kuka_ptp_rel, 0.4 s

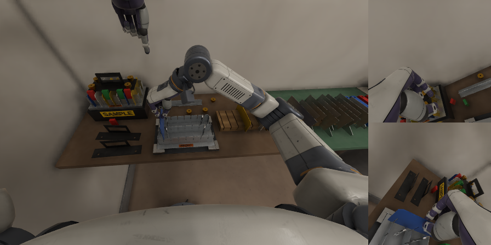R joints 70 22 -57 112 80 -78 -1, 434 62 138, 1 8 -100, 12 99 8, 0, tips 16 40 124, 17 52 126, 6 45 63, -10 43 56, -22 42 51. L joints 125 29 -90 97 86 -94 76, 544 82 329, 0 -1 -100, -99 -17 0, 4, tips 15 -33 125, 15 -61 125, 6 -44 74, -10 -40 66, -21 -39 60. Torso joints 621. Base. Head -4 52. Camera 125 -5 476, 62 -4 -78, -7 -100 0

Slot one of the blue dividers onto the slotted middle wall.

R: PTP_REL {A1 -2.04, A2 2.43, A3 -0.40, A4 4.25, A5 -4.62, A6 4.24, A7 3.72}
L: PTP_REL {A1 -0.04, A2 0.10, A3 -0.02, A4 0.11, A5 -0.03, A6 0.05, A7 0.03}
L: GRIP(4.2)
